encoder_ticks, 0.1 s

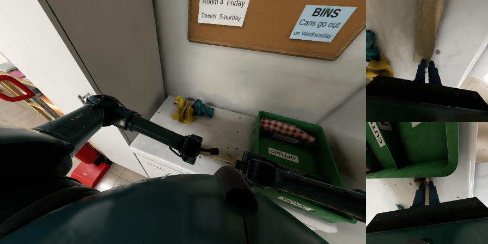R joints 52 44 -93 124 22 -83 4, 384 -150 48, 48 -6 -88, -87 9 -48, 10. L joints 64 28 -104 113 -151 76 4, 401 59 35, 46 -5 -89, -89 8 -46, 9. Torso joints 506. Base. Camera 103 24 581, 62 20 -75, 31 -95 0
2640,2547,990,3458,2293,1099,2090,10,2771,2369,862,3337,329,2914,2091,9,506,0,0,2048

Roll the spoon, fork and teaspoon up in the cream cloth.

2668,2544,1024,3441,2422,1099,2044,30,2798,2368,889,3318,454,2909,2028,30,506,0,0,2048
